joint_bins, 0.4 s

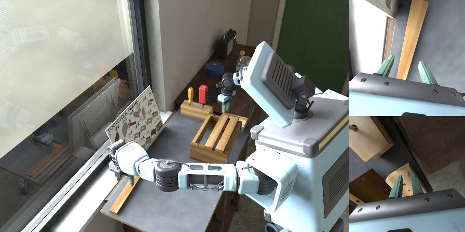R joints 110 32 -108 67 99 -75 33, 600 -265 928, -1 0 -100, 1 -100 0, 22. L joints 107 46 -107 49 102 -77 -66, 588 493 929, -1 -1 -100, -92 -39 1, 64. Torso joints 472. Base. Camera -294 955 2078, 58 -52 -62, -69 -72 -4

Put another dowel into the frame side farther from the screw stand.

122 126 128 123 126 132 126 51 128 128 128 128 128 128 128 149 128 128 128 128
